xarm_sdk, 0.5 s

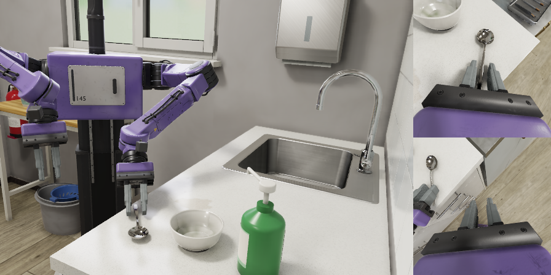R 638 -94 1018, 44 12 -89, 23 -97 -1, 23. L 679 105 930, 77 -2 -64, -3 -100 0, 27. Camera 1435 57 1348, -92 27 -29, 26 96 5
right.set_servo_cartesian([638.2, -93.6, 1018.4, -179.2, -27.3, 12.8])
right.set_gripper_position(211)
left.set_servo_cartesian([678.6, 104.6, 930.1, -179.6, -50.1, -2.2])
left.set_gripper_position(242)

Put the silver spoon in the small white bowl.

right.set_servo_cartesian([638.2, -93.3, 1018.4, -179.2, -27.3, 12.8])
left.set_servo_cartesian([678.7, 104.6, 930.1, -179.6, -50.1, -2.2])
left.set_gripper_position(0)
